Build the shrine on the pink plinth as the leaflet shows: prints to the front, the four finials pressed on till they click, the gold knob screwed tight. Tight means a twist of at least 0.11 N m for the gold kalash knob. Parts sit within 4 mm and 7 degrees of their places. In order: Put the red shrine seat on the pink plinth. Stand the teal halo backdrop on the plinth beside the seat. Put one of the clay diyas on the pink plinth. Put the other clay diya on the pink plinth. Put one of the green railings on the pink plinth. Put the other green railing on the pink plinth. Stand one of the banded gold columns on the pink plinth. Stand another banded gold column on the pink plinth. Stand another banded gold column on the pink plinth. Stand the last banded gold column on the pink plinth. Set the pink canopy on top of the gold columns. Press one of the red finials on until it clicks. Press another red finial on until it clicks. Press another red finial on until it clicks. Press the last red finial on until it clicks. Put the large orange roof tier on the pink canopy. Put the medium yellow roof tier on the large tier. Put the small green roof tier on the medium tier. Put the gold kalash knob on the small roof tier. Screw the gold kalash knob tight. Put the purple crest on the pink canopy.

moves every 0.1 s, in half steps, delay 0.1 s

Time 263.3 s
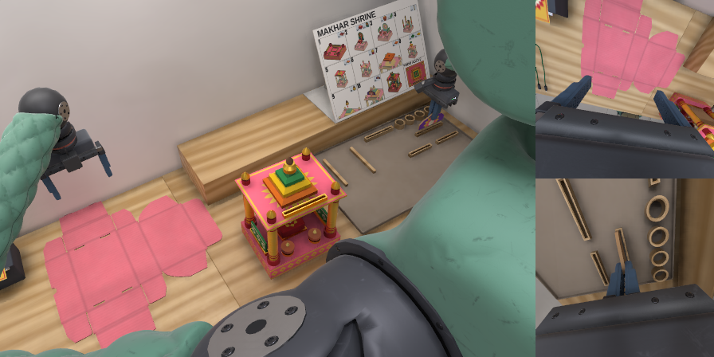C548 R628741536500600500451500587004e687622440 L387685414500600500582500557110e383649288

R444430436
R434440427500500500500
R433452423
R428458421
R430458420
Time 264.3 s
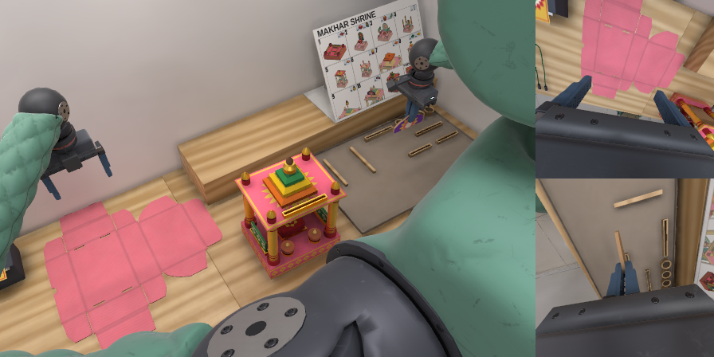C548 R595716500500600501451500587004e695612436 L387685414500600500582500557110e383649288

R431460421e478508518
R430458420
R431460418
R431460421500502500500
R430460420
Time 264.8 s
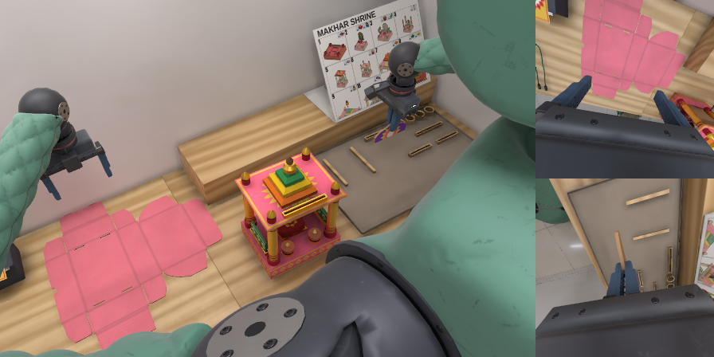C548 R574704477500600501451500587004e690614439 L387685414500600500582500557110e384649288

R428458419
R430458420
R430460420
R430460420e438532536
R430460420e431532537
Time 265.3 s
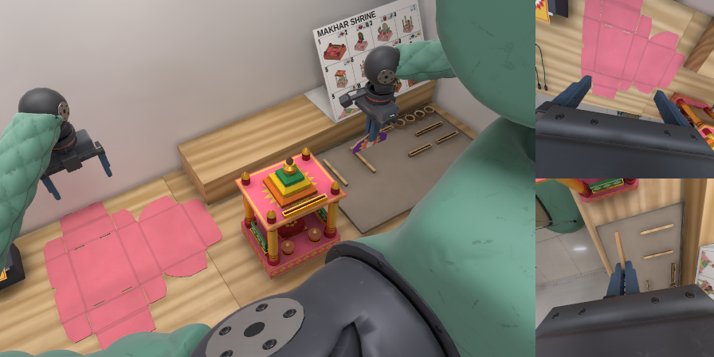C548 R555694456500600501452499588004e679621446 L387685414500600500582500557110e384649288

R430462420e423536538
R431464418
R428466416
R427470417
R428476419
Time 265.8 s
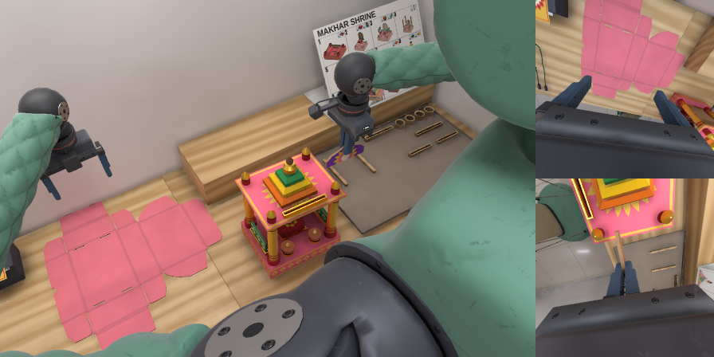C548 R536685434500600501452500588004e658631455 L387685414500600500582500557110e384649288

R428484416
R429496417
R440520429499502501500e406544509
R453538444
R474540466
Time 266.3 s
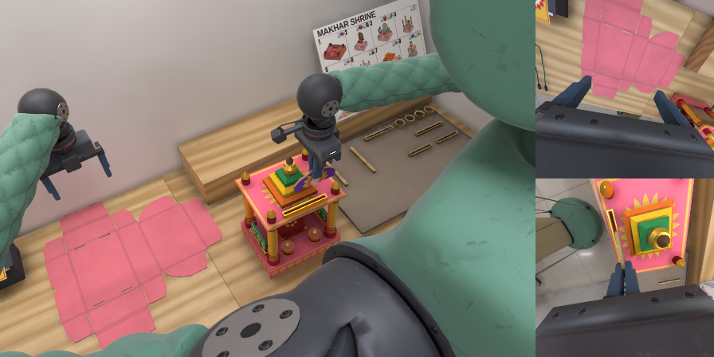C548 R517686414500600500453500588004e633644459 L386686414500600500582500557110e383649288

R491530483
R501516496
hold
hold
hold
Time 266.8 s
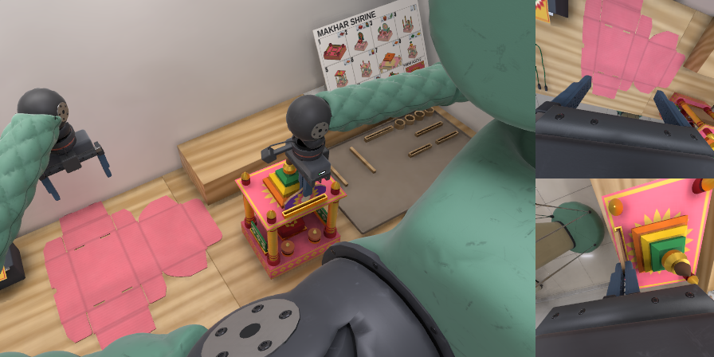C548 R514691411500600500453500588004e631646458 L386685414500600500582500557110e383649288

R501498499
hold
R504498498
hold
R504500498
hold
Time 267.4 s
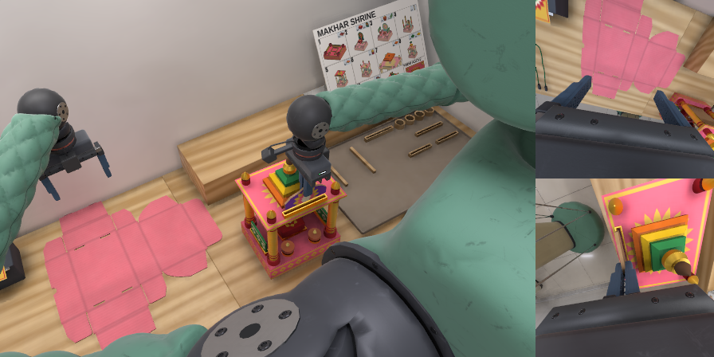C548 R515692411500600500453500588004e631647458 L386686414500600500582500557110e383649288

R503498500
hold
R503500500
R501506499501500499500
R500512500
R500516500
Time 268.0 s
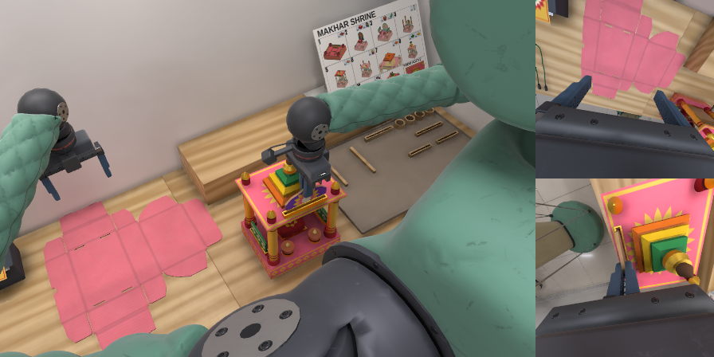C548 R515693411501600500453500588004e631647458 L386686414500600500582500557110e383649288

R503516500
R504514498
R503514497
R501514499
R501508499
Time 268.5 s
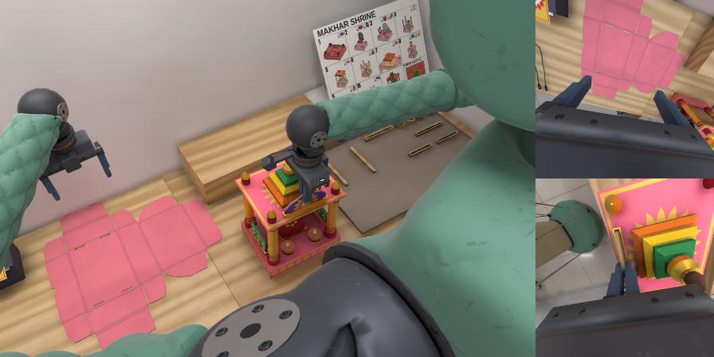C548 R514698411501600500453500588004e631649456 L386686414500600500582500557110e383649288

hold
R504500498
hold
hold
hold
R501500499500500500515
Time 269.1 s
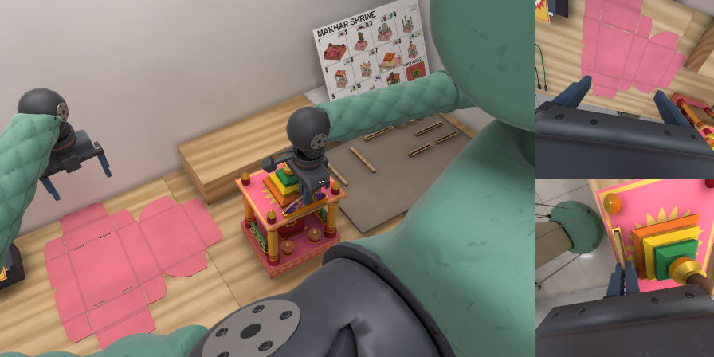C548 R515698411500600500453500588004e632649456 L386686414500600500582500557110e383649288

R501500499500500500513
hold
hold
R503492500
R504486498
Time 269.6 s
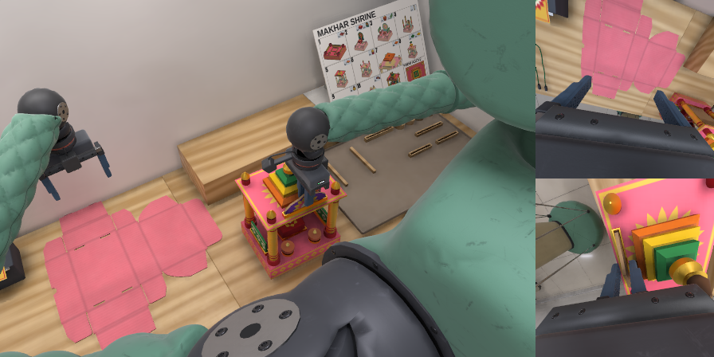C548 R514698411500600500453500588017e632649456 L386686414500600500582500557110e383649288

R503474497
R501458499
R510442504
R530428511
R555426520
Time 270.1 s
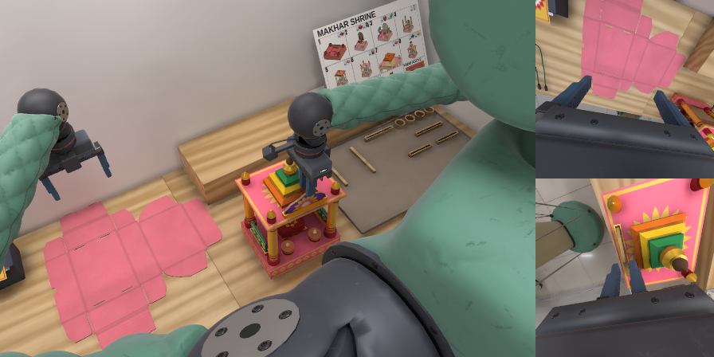C548 R517686412500600500453500588017e634643459 L386686414500600500582500557110e384649288

R575438527
R588450534
R594458536
R594466536
R587478533
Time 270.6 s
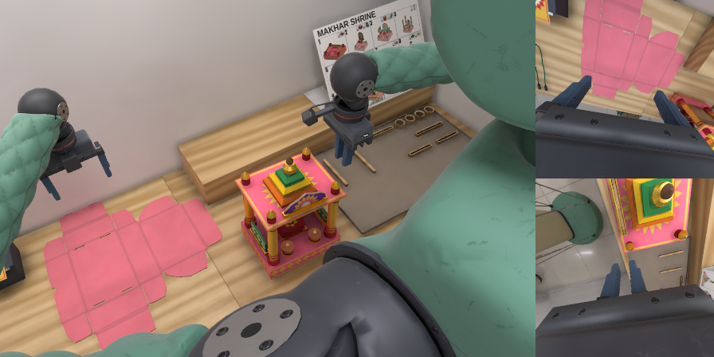C548 R540673421500600500453500588017e661628455 L387685414500600500582500557110e383649288

R566490525501500499540
R539506514501500499540
R516512506500500500540
R504506501499500499540
R500498497500500500531
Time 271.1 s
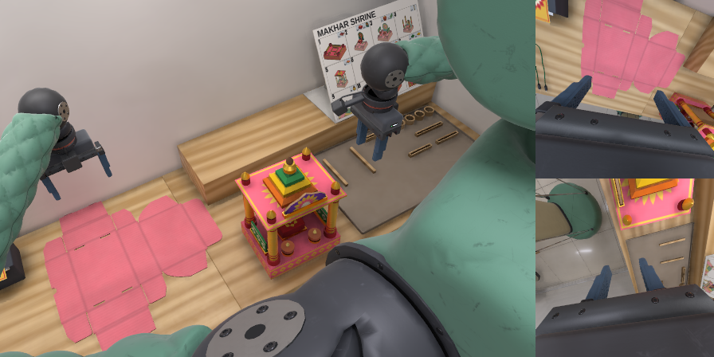C548 R550674426500600500453500588068e674622450 L386686414500600500582500557110e384649288

hold
R501498496
hold
hold
hold
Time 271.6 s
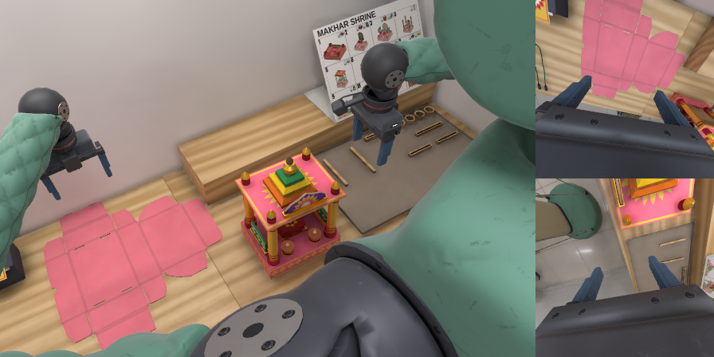C548 R550674426500600500453500588080e674622449 L387685414500600500582500557110e384649288

hold
hold
hold
R497496497
hold
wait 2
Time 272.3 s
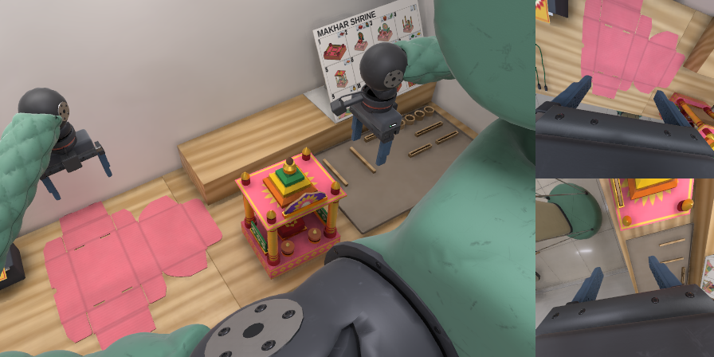C548 R549674426500600500453500588080e673622450 L387685414500600500582500557110e384649288

hold
hold
hold
hold
hold
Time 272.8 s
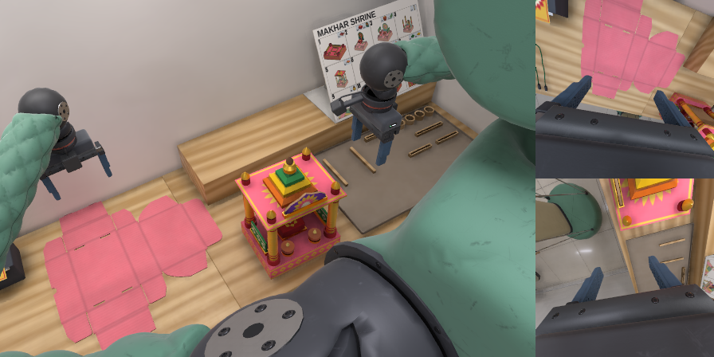C548 R549674426500600500453500588080e673622450 L387685414500600500582500557110e384649288

hold
hold
hold
hold
hold
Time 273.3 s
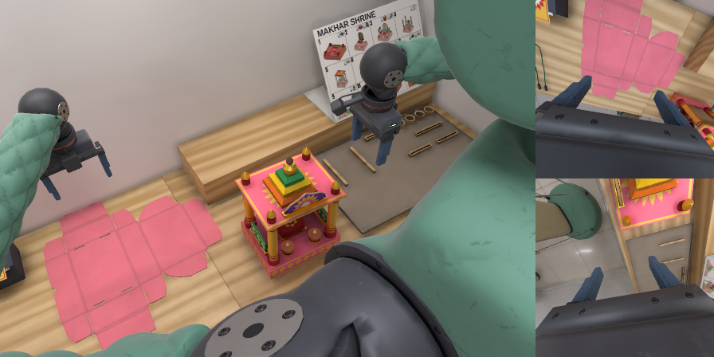C548 R549674426500600500453500588080e673622450 L387685414500600500582500557110e384649288

done
